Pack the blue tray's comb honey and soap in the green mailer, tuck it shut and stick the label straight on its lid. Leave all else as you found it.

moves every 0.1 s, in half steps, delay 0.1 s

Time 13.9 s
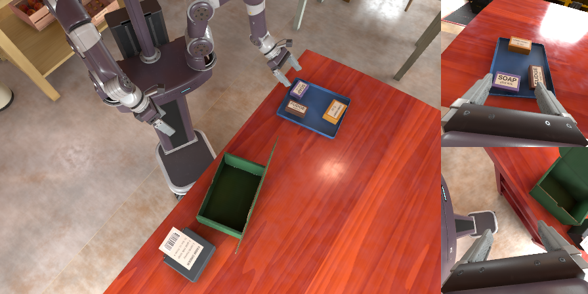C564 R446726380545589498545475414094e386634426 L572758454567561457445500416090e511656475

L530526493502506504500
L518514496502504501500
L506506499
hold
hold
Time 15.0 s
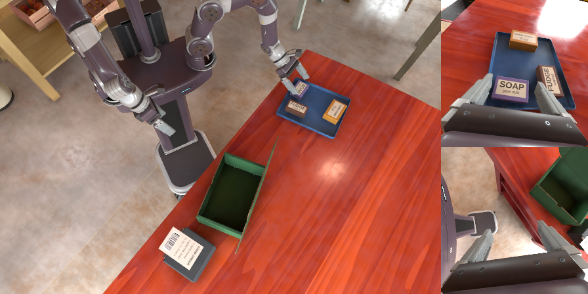C564 R446726380545589498545475414094e386634426 L581769452564562455442500419090e523667475

L506524495
L501512498
hold
hold
L498496499500500500497
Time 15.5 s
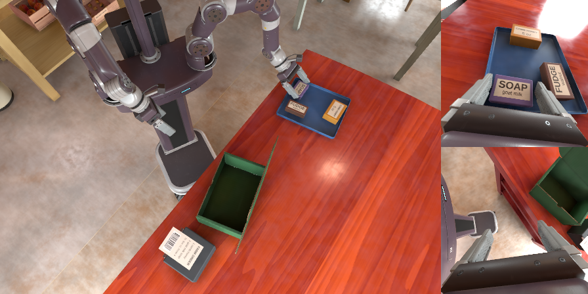C564 R446726380545589498545475414094e386634426 L583775451564562455442500418090e527672475

L498498499500500500496
L498498499500500500497
hold
L497498500500500500497
hold
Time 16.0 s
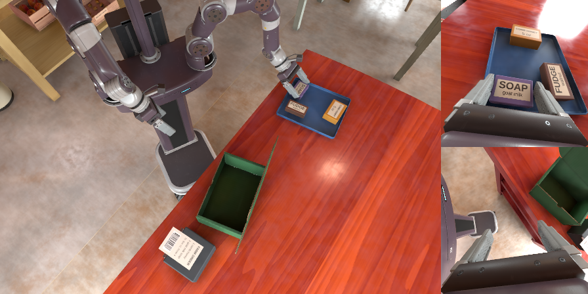C564 R446726380545589498545475414094e386634426 L583774451564562455442500418081e527672475

L497498500498500499497
hold
hold
hold
L498484499
L497468498
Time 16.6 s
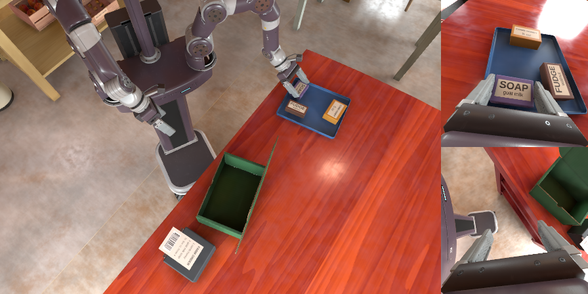C564 R446726380545589498545475414094e386634426 L583774451564562454442500418080e527672475

L493448492
L489430484500504500500
L477426463500512500500
L464428444500518500500
L455436430500522500500
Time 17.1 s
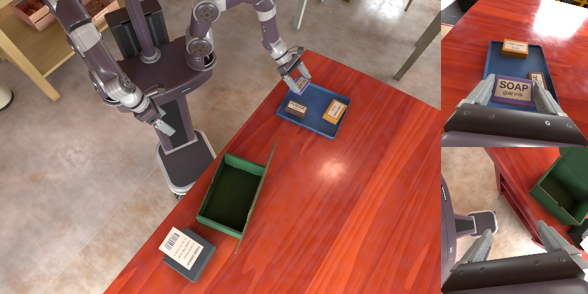C564 R446726380545589498545475414094e386634426 L580758446562562451438500422080e518660472

L449446420500526500500
L443458416500528500500
L436470415498530499500
L430482416498532499500
L426492415499534502500
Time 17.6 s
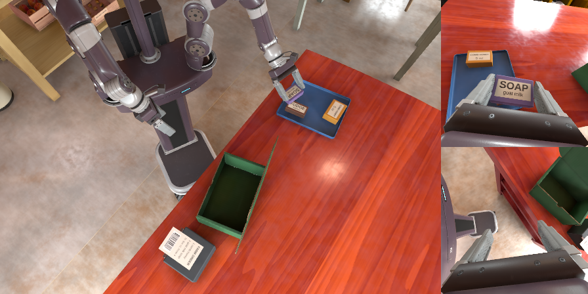C564 R446726380545589498545475414094e386634426 L565747424548562438421501439080e506650464

L424496414499534502500
L425498417500534500500
L423498419500534500500
L422498417497534500500
L423498419497534500500
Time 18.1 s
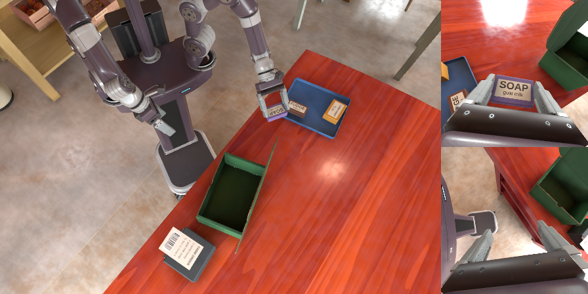C564 R446726380545589498545475414094e386634426 L545746401527562427406501466080e501648456

L423498419499534502500
L426496418499532502500
L429496418500530500500
L434498414500528500500
L439498410497526500500
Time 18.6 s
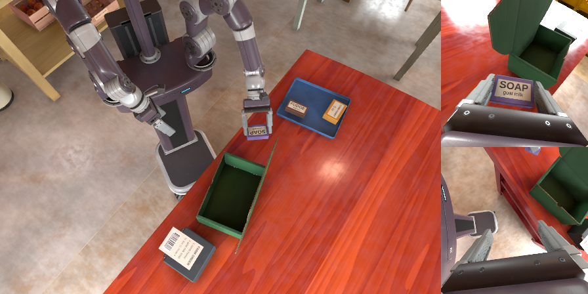C564 R446726380545589498545475414094e386634426 L526746378505562422400500494080e498649446

L446498408497524500500
L452498407499522502500
L456498405499520502500
L456500405498518499500
L456498405498518499500
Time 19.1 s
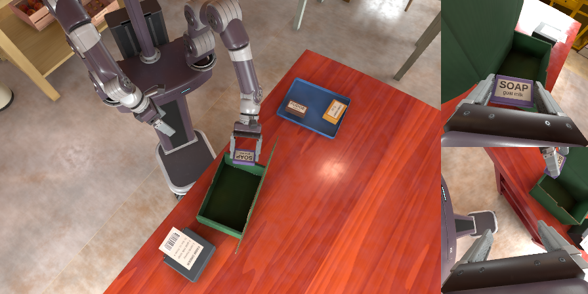C564 R446726380545589498545475414094e386634426 L513746352489562422401500515080e497654432

L457496406499518502500
L457498406499518502500
L459498407498516499500
L461498414498516499500
L464496424497514500500
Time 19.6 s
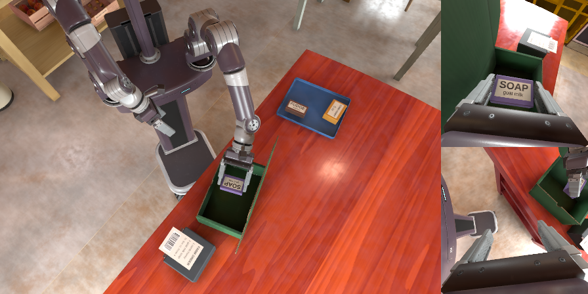C564 R446726380545589498545475414094e386634426 L504747328478562425404500529080e495662416

L474496444497510500500
L483496465499506502500
L491498486499504502500
hold
L500498503498500499500
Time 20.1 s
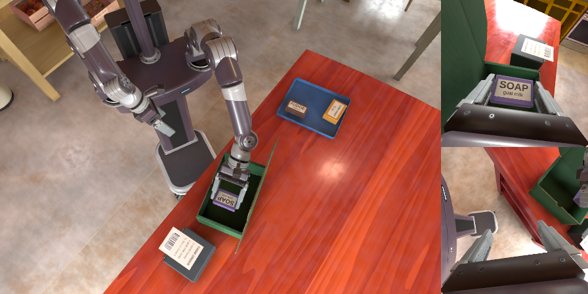C564 R445726380545589498545475414094e386634426 L498747314470562427407500537080e494668408

hold
hold
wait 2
L499496504
hold
hold
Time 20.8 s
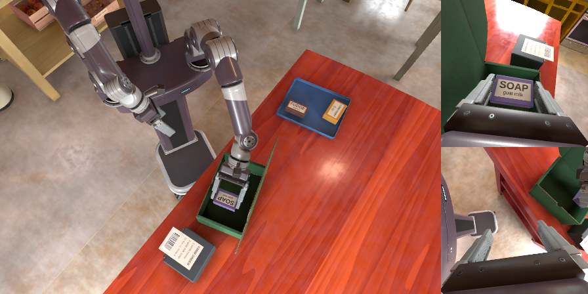C564 R446726380545589498545475414094e386634426 L498747314471562427407500537080e494668408

hold
L499502492
L498510476
L497522460500498500500
L500534453
L499552467
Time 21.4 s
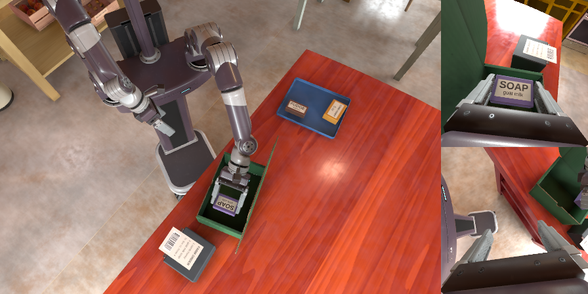C564 R446726380545589498545475414094e386634426 L498749309471562427407500537080e494673404

L498566489
L499572502
L499572504
L500558503
L500542503
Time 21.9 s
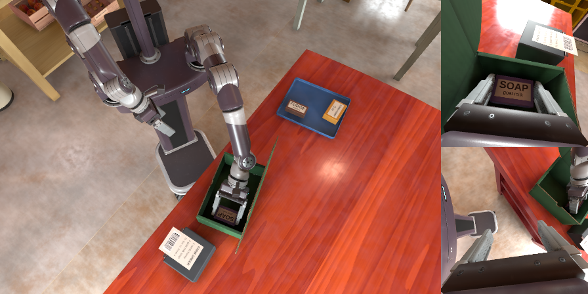C564 R445726380545589498545475414094e386634427 L498767305471562427407500537080e496688398

L500526503
L499516504
L499508504
L500500503500500500508
L499498502
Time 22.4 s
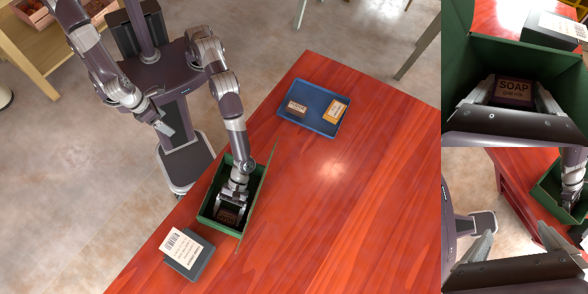C564 R445726380545589498545475414094e386634426 L498775305471562427407500536080e496693396

hold
hold
hold
hold
L499482504
L500464503
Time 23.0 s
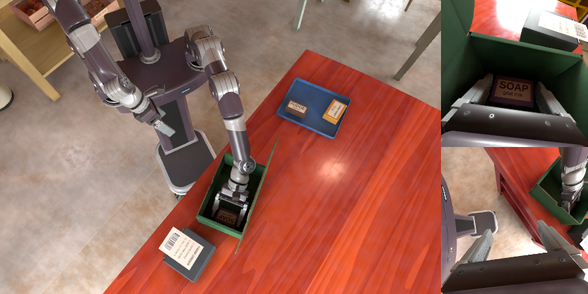C564 R446726380545589498545475414094e386634426 L498775305471562427407500537088e496693396

L499440502
L499420504
L500410510500498500500
L506414519503494500500
L515440541508484499500
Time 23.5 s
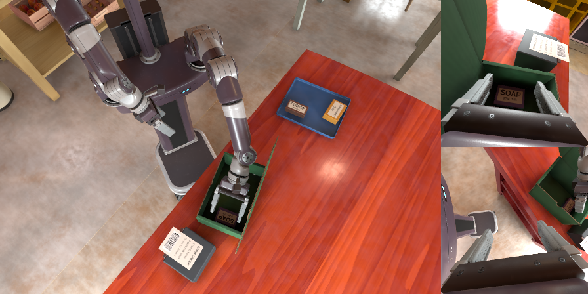C564 R445726380545589498545475414094e386634426 L498756306473562426406500535088e495680400

L525468563514476498500
L530486577515470496500
L533496584515468496500
L531500585516466499500
L533500584516466499500
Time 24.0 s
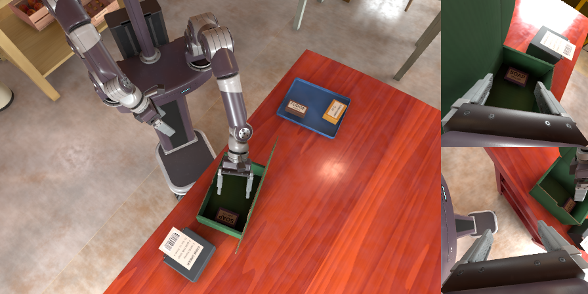C564 R445726380545589498545475414094e386634426 L506749324493571430400499510088e492663412

L533498584513466500500
L533498587510464500500
L533500587509464502500
L530500587509464502500
L530500584507464500500
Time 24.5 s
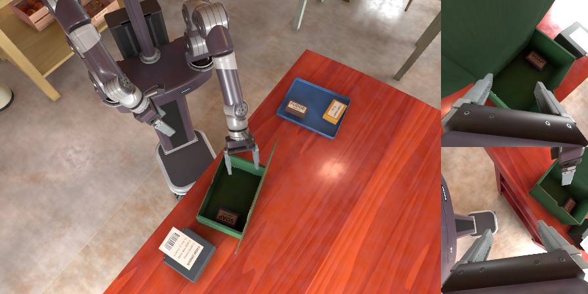C564 R446726380545589498545475414094e386634426 L515748347514577437403499477088e488655426

L529500581507464500500
L528500580506464502500
L527500577504464501500
L530500574504462501500
L534498568503462500500
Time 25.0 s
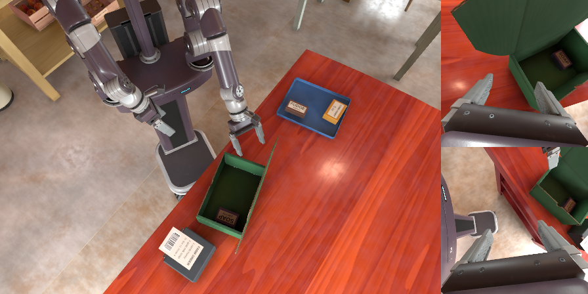C564 R446726380545589498545475414094e386634426 L523748368533579448416500446088e482655443

L542498558503462500500
L550500547503462500500e507492500
Re501498498 L560502537501462498500e516492485
L567504527501464498500e522498477
Re500502500 L569504524501464498500e530498470
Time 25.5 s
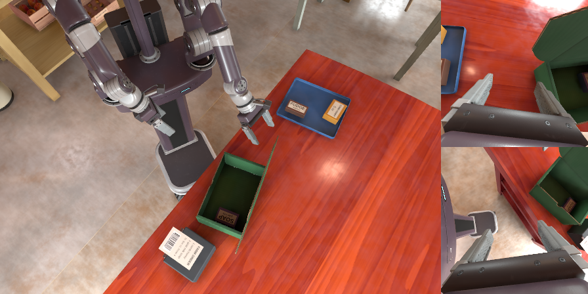C564 R445726380545589498545475414094e386633426 L536748381549579464440500420088e482654446

L571502522501462498500e532498467
Re501498498 L571502522500462497500e533504469
L569502521500462497500e532512474
Re499504502 L569502521500464497500e532516474
L566500522500464497500
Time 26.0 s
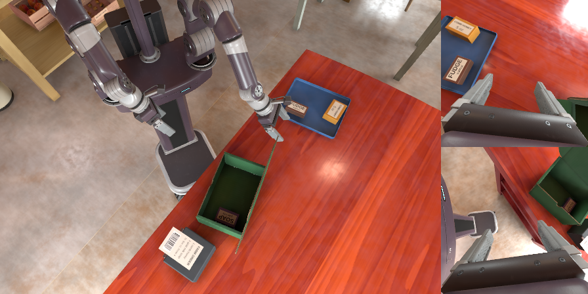C564 R446726380545589498545475414094e386633426 L554749387558579481468501405088e491655438

L566500522501462498500
L566502522501462498500
L566502522500464497500
L566502522500464497500
L566502522500464497500
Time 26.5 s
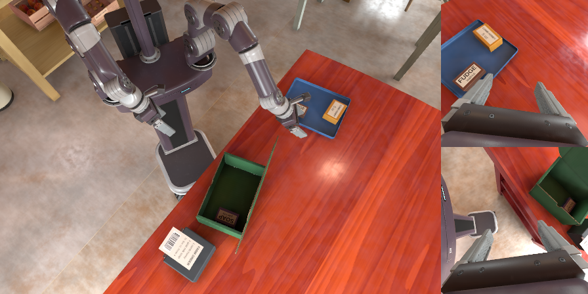C564 R446726380545589498545475414094e386634426 L574750393562578504505501400088e501660431

L565502523500462497500
L565502523500464497500
L564504525498464499500
L562508531498464499500
L558514536500464500500
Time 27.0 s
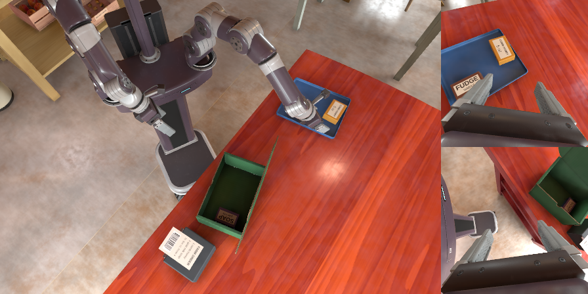C564 R446726380545589498545475414094e386634426 L592751399557578525539500408088e514669426

L554518542499464502500
L548522546496464502500
L545526550496464502500
L542528551498464503500
L540526547498466503500
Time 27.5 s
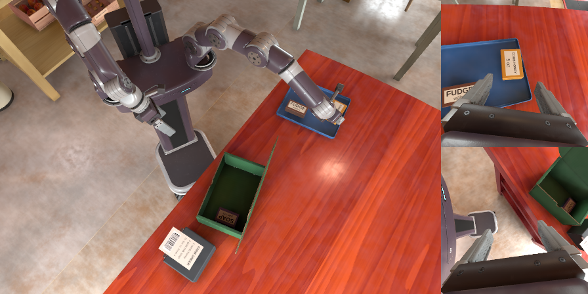C564 R446726380545589498545475414094e386634426 L606757412544580541568500427088e527683425

L536522542496470502500
L526516532497480500500
L515508521500488500500
L503502510500494500500
L498498503
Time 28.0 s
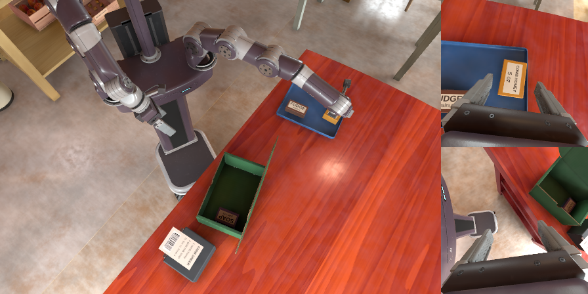C564 R446726380545589498545475414094e386634426 L614763420532582547582501443088e537699426

hold
hold
hold
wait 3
L494496501
hold
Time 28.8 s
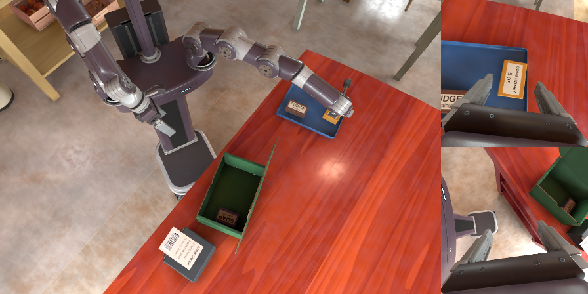C564 R446726380545589498545475414094e386634426 L614763420532582547582500443088e537700427

hold
hold
L501508508
L508518516
L510528520
L509536522
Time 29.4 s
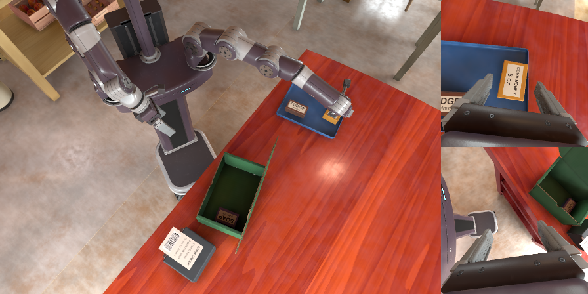C564 R446726380545589498545475414094e386634426 L615764421532582547582501443088e538701427

L507534518
L504526511
L499514504
hold
hold
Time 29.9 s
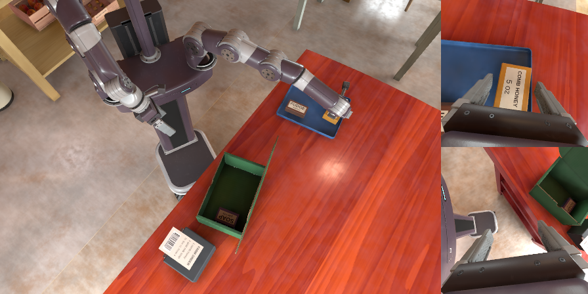C564 R446726380545589498545475414094e386634426 L618773426532582547582501443088e540707429

L496496502500500500497
L496498502500500500496
L497498500498500499497
hold
L496496502500500500497
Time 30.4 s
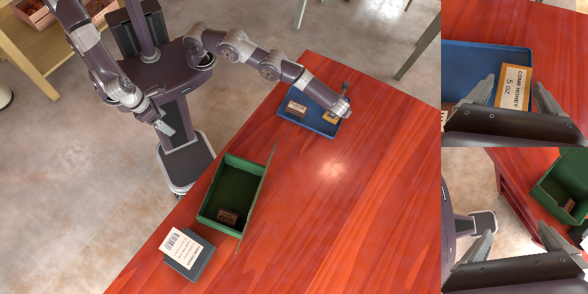C564 R446726380545589498545475414094e386634426 L618773425532582547582500443082e540707429

hold
L497496500500500500497
hold
L497498500500500500497
hold
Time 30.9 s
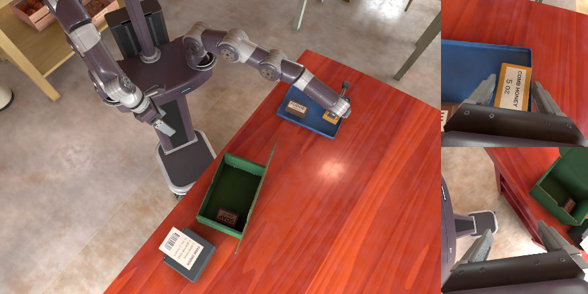C564 R446726380545589498545475414094e386634426 L618773425532582547582500443076e540707429

L496498502501500498497
L496496502
L497496500500500500497
hold
L496498502500500500497
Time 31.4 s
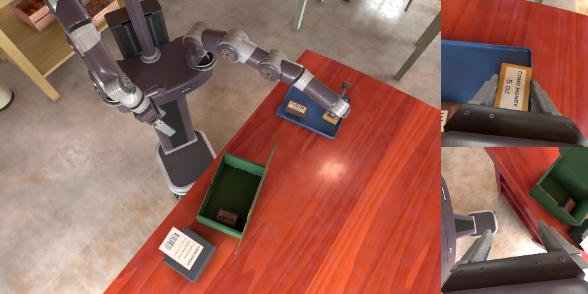C564 R446726380545589498545475414094e386634426 L618773425532582548582500443067e540707429

hold
L496496502498500499497
hold
L497498500500500500500
L497498500
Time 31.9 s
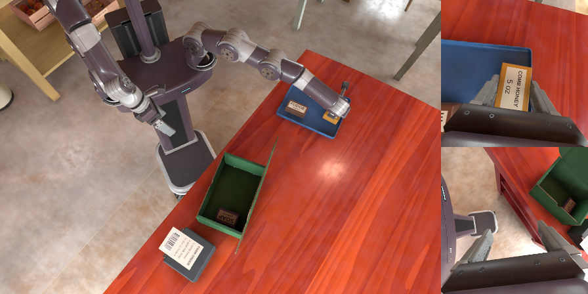C564 R446726380545589498545475414094e386634426 L617773426533582547582500443064e540706429

hold
hold
hold
L496482502
L496466499
L486444492500504500500
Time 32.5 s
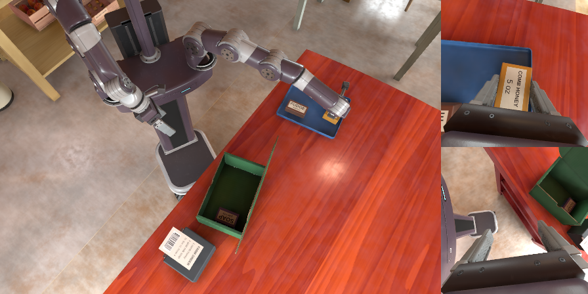C564 R446726380545589498545475414094e386634426 L617772426532582547582500443064e540706429

L470430483500508500500
L451424469500512500500
L432430457500516500500
L423440453500520500500
L417450451500522500500
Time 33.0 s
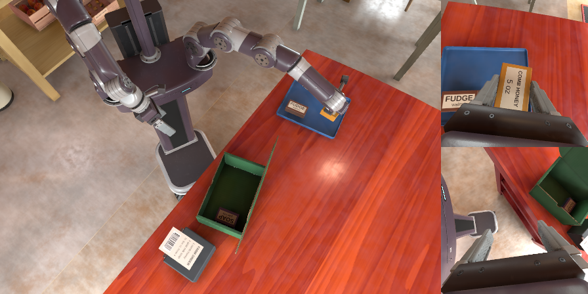C564 R446726380545589498545475414094e386634426 L608756419537582544577500436064e531685427

L410466453500524500500
L404480459499524502500
L400490461500524503500
L397494461502524501500
L397496461500526500500
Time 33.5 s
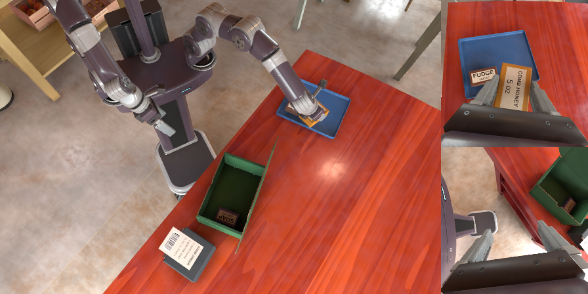C564 R446726380545589498545475414094e386634426 L584748406546582534560500420064e513667427

L399498462499528502500
L399498462500528503500
L399498462502530501500
L399498462500532500500
L397498461499532502500
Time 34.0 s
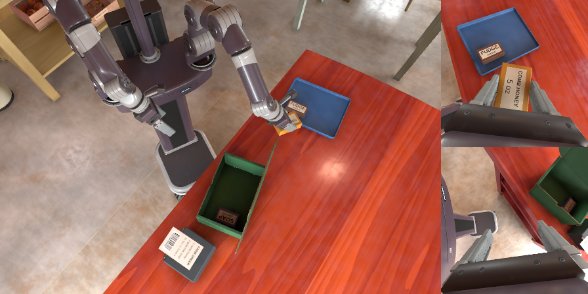C564 R446726380545589498545475414094e386634426 L557748394554581521536500407064e496658428

L399496458500534503500
L403498453500534503500
L410500441500534500500
L419498428500532500500
L429498415500532503500
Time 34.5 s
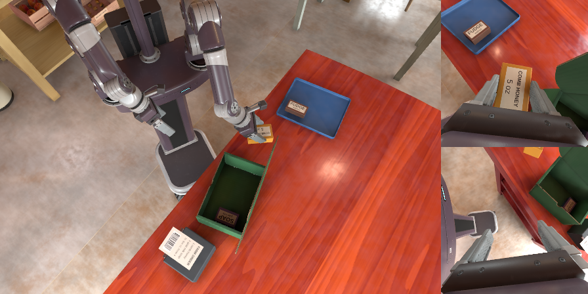C564 R445726380545589498545475414094e386634426 L530748381558581503505500400064e482655429

L436500408500530503500
L442500403499528502500
L447500404497528500500
L451500409498528499500
L455498420500524500500
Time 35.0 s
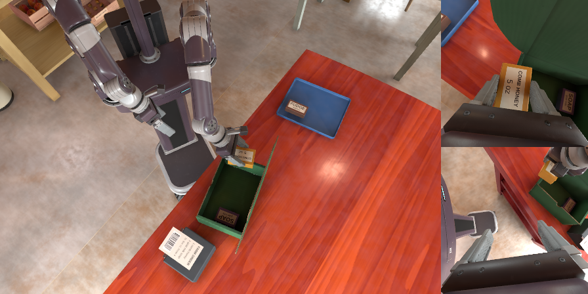C564 R446726380545589498545475414094e386634426 L514748356556582488478501402064e475660418

L465498439499518502500
L476498462497512500500
L487496483497508500500
hold
hold
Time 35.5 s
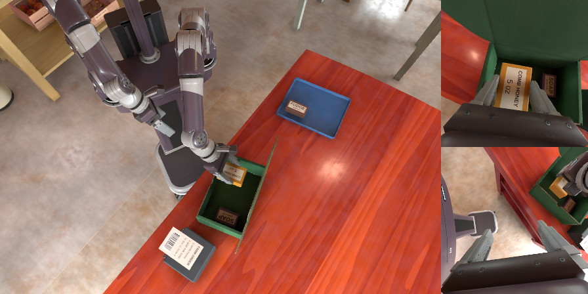C564 R445726380545589498545475414094e386634426 L506748341554582480464501407064e472664412

hold
hold
hold
L500498503
L502498504
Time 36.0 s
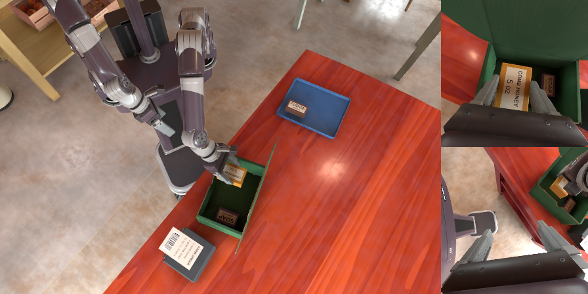C564 R445726380545589498545475414094e386634426 L506748341553582479463500407064e472664412

hold
hold
hold
L511500496
L524504491
L542510484
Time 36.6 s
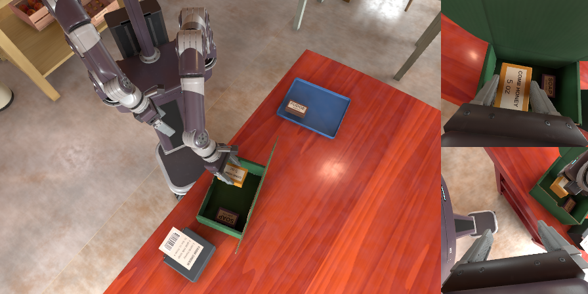C564 R445726380545589498545475414094e386634426 L507748340553582479463500407064e473664411

L554518480
L541540485
L522560494
L507568500
L500568503
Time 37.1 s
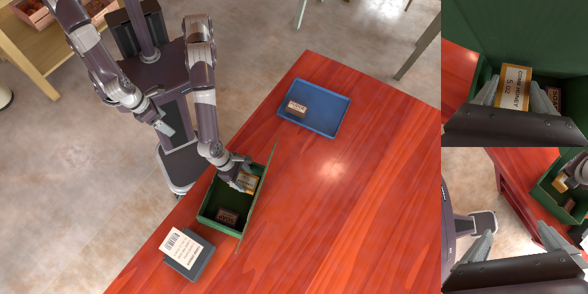C564 R446726380545589498545475414094e386634426 L518756336553582480464500407064e479672405

L498556503
L498540503
L498526503
L498518503
hold
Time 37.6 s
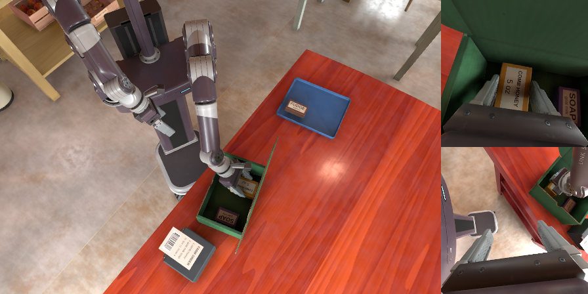C564 R445726380545589498545475414094e386634426 L518772336553582479463500407064e479681402

L498500503500500500508
hold
L500498503
hold
hold
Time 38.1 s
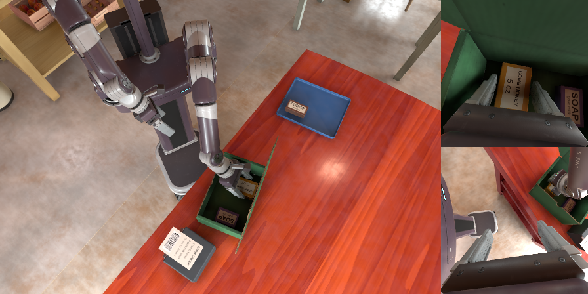C564 R445726380545589498545475414094e386634426 L518773336553582479463500407072e479682401

hold
R500498497501504498500 L499494502
R501498488504508495497 L499490502
R503496480506514489500 L500488503
R504496471509520484497 L500490503
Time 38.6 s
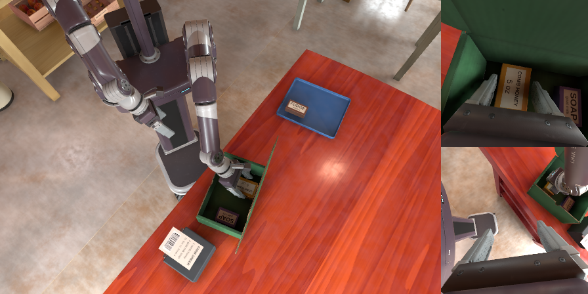C564 R446726378547588498542476412091e387634425 L518772336553582479463500407072e479681401

R505496464510524483500 L500490503
R504496461510526483497 L499488502
R505494459510526480500 L499486502
R504496461510526480497 L499482504
R503494460511528481500 L499478504
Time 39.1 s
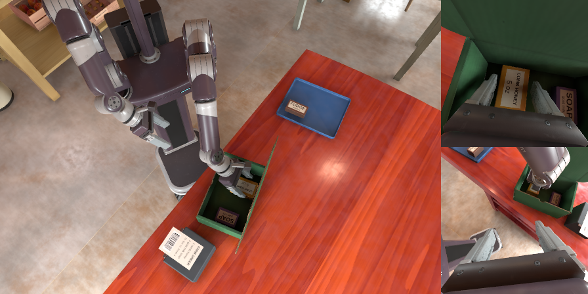C564 R447725366561579494515481403082e390634419 L518769336553582479463500407072e479679402

R504494458511528481497 L500476503
R504494458510526483500 L499474502
R504496458509526482497 L499474502
R503496455510528480500 L500476503
R503494452511528481494 L500474503
